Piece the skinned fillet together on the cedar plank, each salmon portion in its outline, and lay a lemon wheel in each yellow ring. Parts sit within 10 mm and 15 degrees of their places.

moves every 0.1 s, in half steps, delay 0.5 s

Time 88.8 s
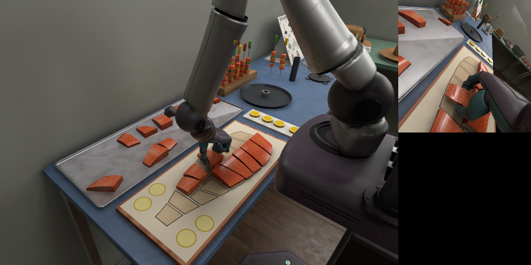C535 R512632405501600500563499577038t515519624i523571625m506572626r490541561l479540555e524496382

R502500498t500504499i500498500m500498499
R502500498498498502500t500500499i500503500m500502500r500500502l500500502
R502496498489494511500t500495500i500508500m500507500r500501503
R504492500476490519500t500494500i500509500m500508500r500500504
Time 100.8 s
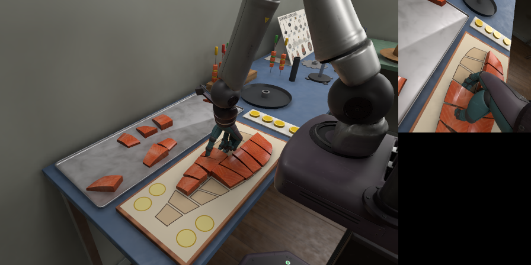C535 R516631412464592482566538565057t515511624i524583625m506583625r490540566l479539559e540488395

R387494624518504482500
R387496626518504482500e423574539
R387498626518504482500e419584535
R387500624518504482500
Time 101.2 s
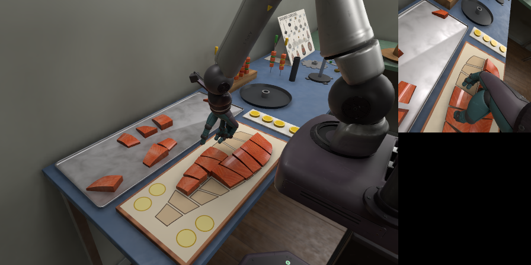C535 R511622418467593485567534566064t514507624i524586625m506586625r490540566l479539559e546485396

R389506622518504482500
R401518607518502484500
R419530589516502488500
R447536560
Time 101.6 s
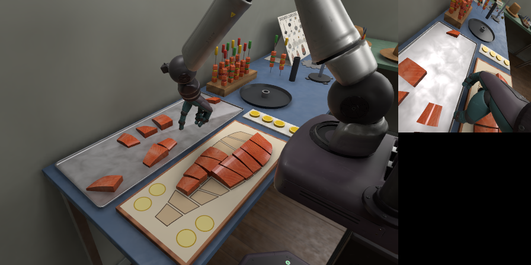C535 R493621438477597495572521567065t515507624i524586625m506586625r490540566l479539559e536494403

R470534537506500497500
R488522517
R497510506502500500500
hold
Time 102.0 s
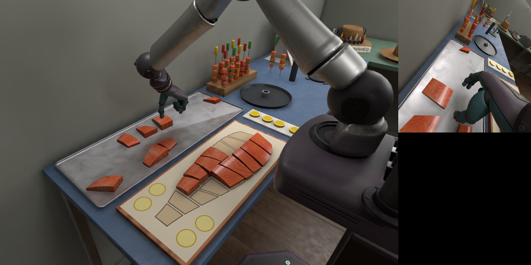C535 R474622459488599504574506566065t515507624i524586625m506586625r490540566l479539559e523511409

R502500500
hold
hold
R502520500500502500500
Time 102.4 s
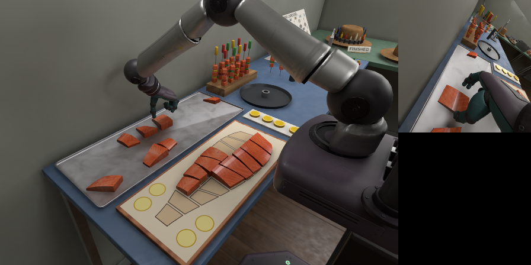C535 R467628467492599509575500566065t515507624i524586625m506586625r490540566l479539559e516523412

R502542500
R502554500e482540502
R502548500
R502530500
hold
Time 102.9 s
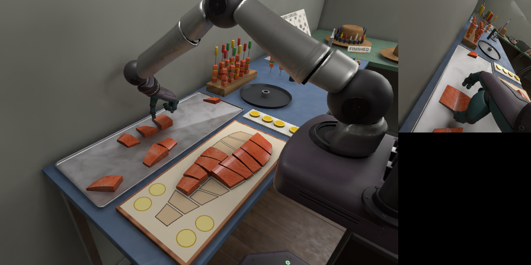C535 R467629467492599509575500566065t515507624i524586625m506586625r490540566l479539559e516524412

hold
hold
hold
Rt500512500i500489500m500488500
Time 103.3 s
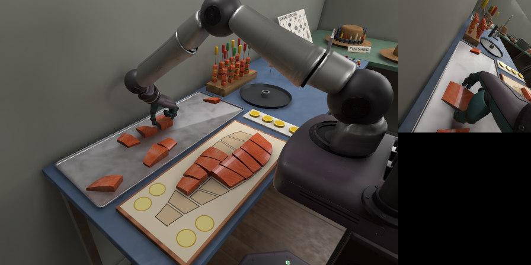C535 R467637467492599509575500566065t515507624i524586625m506586625r490540566l479539559e514529413

Rt501504500i500498500m500498500
Rt501505500i500498500m500498500r500500498l500500498
Rt501504500i500498500m500499500r500500497
Rr500500497l501500497
Rr500500497l501501498
Rt500504500i500497500m500498500r500501498
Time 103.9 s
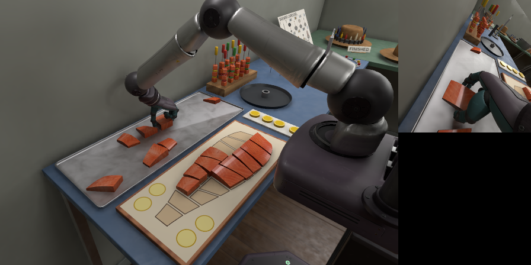C535 R467638467492599509575500566060t515509624i524583625m506584625r490540566l479539559e513530413

R502496498
R502486498t500504500i500497500l500500499
R502468498t500505500m500498500
R506450497t500505499
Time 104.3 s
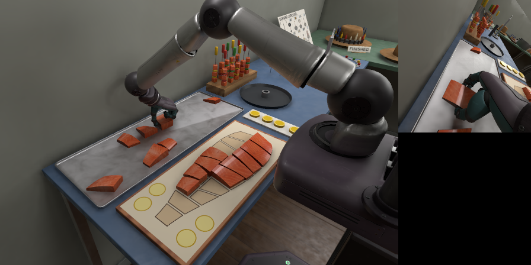C535 R467638467492599509575500566052t515514625i524581625m506580625r490540563l479539557e513530413

R515436494i499497499
R539432478t500505499i499496499m500497499
R569438458500496500500e539406472
R598452437500494500500i500497500
R618468423500494500500r500500499
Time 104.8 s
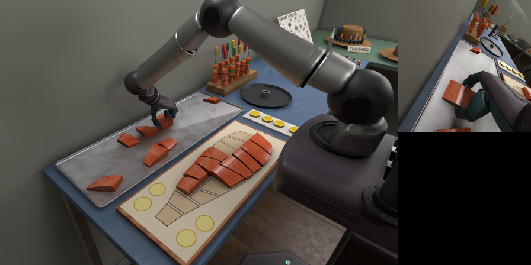C535 R467636467492599509575500566050t515515625i524579626m506579625r490541561l479540555e514529412

R628484416500494500500
R633494413500494500500
R635498413500492500500e546430451
R635498413498492498500e544438451
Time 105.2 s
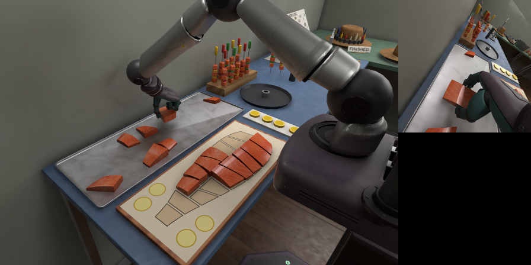C535 R472626464492599509575500566048t515516624i523578625m506578625r490541561l479540555e518518410

R633498413498494498500e542446450
R631500414498494498500e539452454
R622504421500494500500
R604510431500494500500
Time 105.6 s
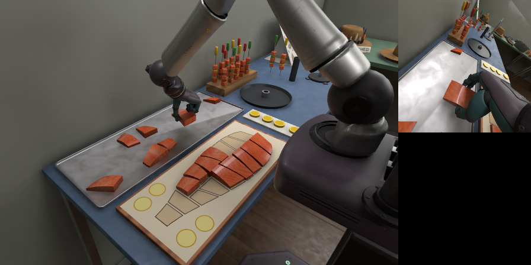C535 R491622451491599510573500569048t515516624i524578625m506578625r490541560l479540555e527501403

R580516449
R552522468
R528518483
hold
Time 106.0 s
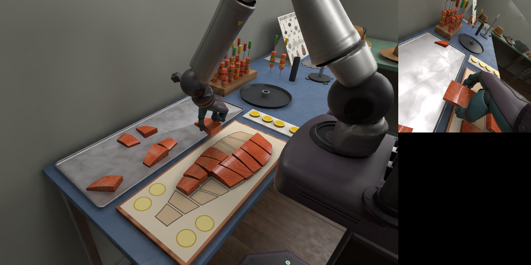C535 R513622436491599509570500572047t515516624i524578625m506578625r490541560l479540555e535492395

R508504497
hold
hold
hold
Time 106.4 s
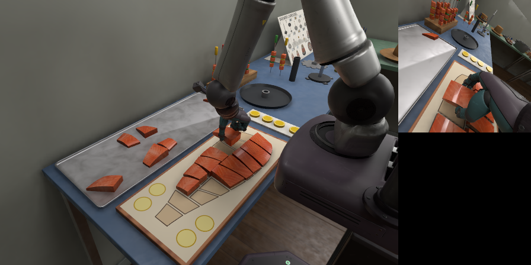C535 R528625427490599509568500574047t515516624i524578625m506578625r490541560l479540555e536489390

R500520500
R500538500
R500548500
R502542500
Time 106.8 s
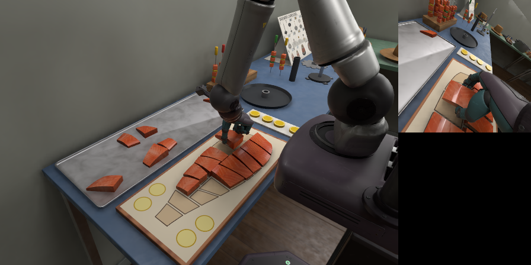C535 R529626426491599509568500574047t515516624i524578625m506578625r490541560l479540555e535490390

R502526498
R504512498
hold
hold
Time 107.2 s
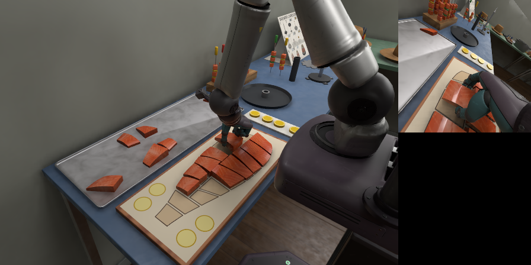C535 R529630426491599509568500574047t515516624i524578625m506578625r490541560l479540555e532492391

hold
hold
R502496500498500502500t501501500i500499500m500501500r500500501l500500501
R502492502484500514500t500496500i500504500m500504500r500500504l500499502
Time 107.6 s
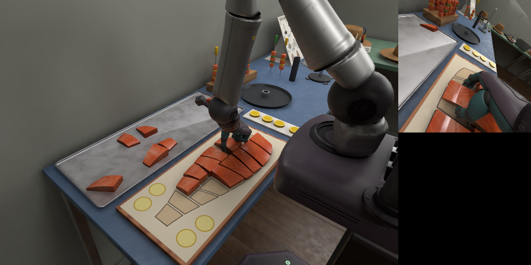C535 R529635426491599509568500574047t515516624i524578625m506578625r490541560l479540555e527497392

R502486502471502527500t500493500i500507500m500507500r500499505l501498503
R500482500459504538500t500494500i500506500l501499503
R496482496457504541500l500500502
R489484489470504533500i500501500
R484490484484502518500l500500501
R486496484
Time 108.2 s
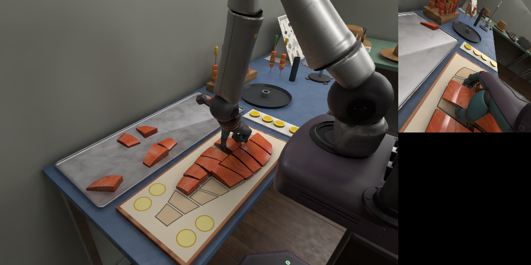C535 R529634426487599504568506573053t515513624i524581625m507580625r490541563l479539556e528496393

hold
hold
hold
hold
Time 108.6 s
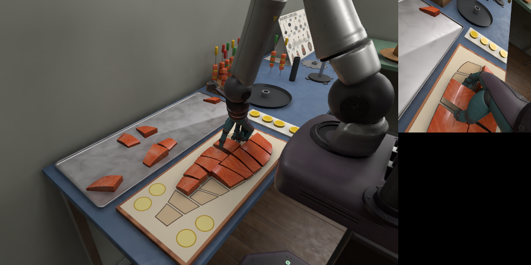C535 R527631424467593484565534568062t515509624i524585625m507585625r490540566l479539559e543489400

R506478501i500499500
R504460504
R489446511502498498500
R464448516504498496500
R426460530507496493500
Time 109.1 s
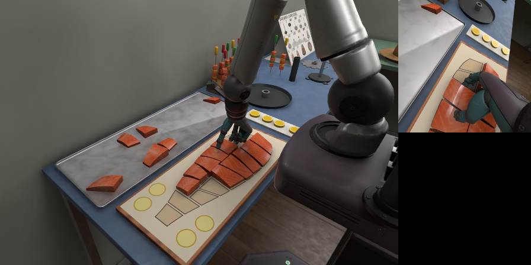C535 R525631422466593483565536567062t515508624i524585625m507585625r490540566l479539559e544488401

R393474540511496489500e465520510
R368486549514494487500e436538517
R357494552514494485500
R353498554516494486500
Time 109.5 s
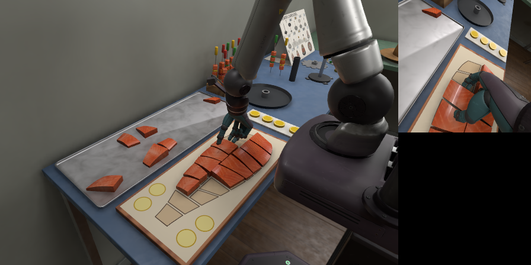C535 R525626423466593483565536567062t515508624i524585625m507585625r490540566l479539559e550485400

R353498554516494486500
R353498554517494488500
R355498554517494488500
R357504554517494488500e409592502
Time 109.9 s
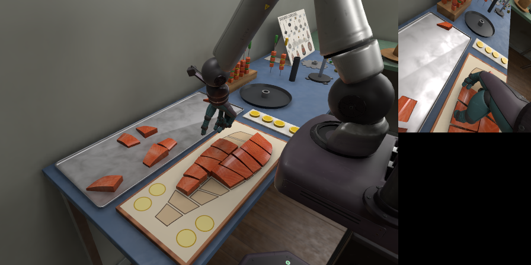C535 R510621429472595488565528571062t515508624i524585625m507585625r490540566l479539559e547486401

R361510553516494488500
R380522545515494490500
R405530535513496493500
R439534525508496497500
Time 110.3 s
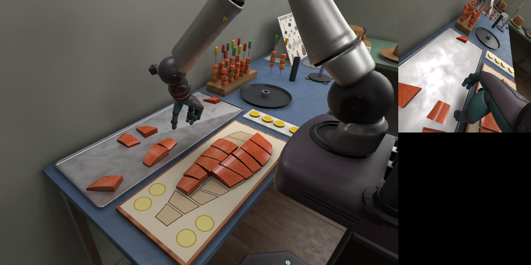C535 R485621439481598495564516575062t515508624i524585625m507585625r490540566l479539559e533497405

R466530514504498498500
R487520509
hold
hold
